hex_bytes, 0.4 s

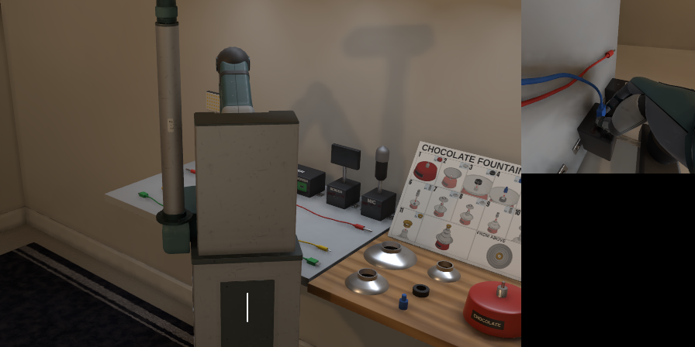R -89 904 2367, 48 65 59, -79 3 62, 5, tips 18 33 123, 16 61 126, 7 45 63. Base. Camera 946, 0 37 93, 100 -1 0

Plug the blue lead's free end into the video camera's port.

7FA8167EC7F1800800FFF7F17CE8257FC838828800800800800800800
